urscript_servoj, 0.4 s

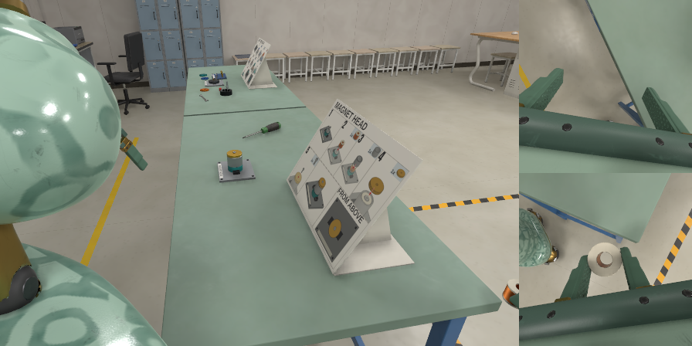R joints 107 52 -93 53 -94 101 73, 632 -409 90, 11 42 -90, 97 -25 0, 41. L joints 142 80 -107 118 118 -101 71, 507 398 212, 47 2 -88, 4 -100 0, 110. Torso joints 211. Base. Camera 77 -225 540, 76 45 -48, 50 -87 -2
servoj([1.8625, 0.9127, -1.6280, 0.9229, -1.6407, 1.7562, 1.2699]) # right
rq_move(159) # right
servoj([2.4849, 1.3980, -1.8648, 2.0596, 2.0681, -1.7616, 1.2389]) # left
rq_move(0) # left
set_torso([0.211])
set_base([0.000, 0.000, 0.0000])

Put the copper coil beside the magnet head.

servoj([1.8652, 0.9136, -1.6287, 0.9281, -1.6425, 1.7576, 1.2738]) # right
rq_move(183) # right
servoj([2.4851, 1.4022, -1.8644, 2.0601, 2.0675, -1.7606, 1.2354]) # left
set_base([-0.004, 0.015, -0.0359])
